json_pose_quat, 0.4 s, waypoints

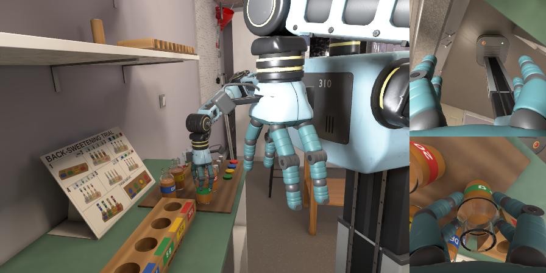R 314 -352 86, 0 0 -100, -6 100 0, 38, tips 19 -27 131, 19 27 131, -19 27 131, -19 -26 131. L 331 199 330, 0 0 -100, 0 -100 0, 112, tips 19 66 131, 19 -66 131, -19 -66 131, -19 66 131. Base. Camera 517 514 485, -24 -94 -25, -96 26 -6
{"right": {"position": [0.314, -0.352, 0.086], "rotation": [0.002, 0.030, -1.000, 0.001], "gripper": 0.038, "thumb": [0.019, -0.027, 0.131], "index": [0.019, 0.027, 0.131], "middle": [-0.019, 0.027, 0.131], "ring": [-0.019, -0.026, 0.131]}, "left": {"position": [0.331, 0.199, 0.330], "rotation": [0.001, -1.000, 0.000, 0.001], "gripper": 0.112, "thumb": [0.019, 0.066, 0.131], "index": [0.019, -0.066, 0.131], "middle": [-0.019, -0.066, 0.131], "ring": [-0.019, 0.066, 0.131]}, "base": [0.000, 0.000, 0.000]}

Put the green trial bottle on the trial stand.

{"right": {"position": [0.343, -0.319, 0.141], "gripper": 0.023, "thumb": [0.019, -0.010, 0.126], "index": [0.019, 0.001, 0.122], "middle": [-0.019, 0.001, 0.122], "ring": [-0.019, -0.001, 0.122]}, "left": {"position": [0.330, 0.200, 0.330], "rotation": [0.000, -1.000, 0.000, 0.000]}}
